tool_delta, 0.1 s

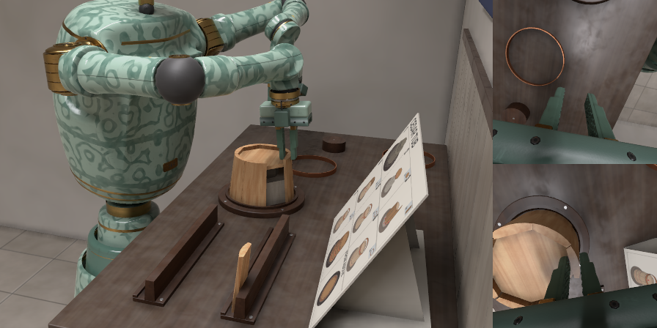R 104 461 1259, 9 100 -2, 95 -10 -29, 16. L 95 428 1524, -1 100 0, -96 -1 28, 30. Base. Camera 586, 1 36 93, 100 -2 0

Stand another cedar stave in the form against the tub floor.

R500500501500500500510 L500500500 B500500500
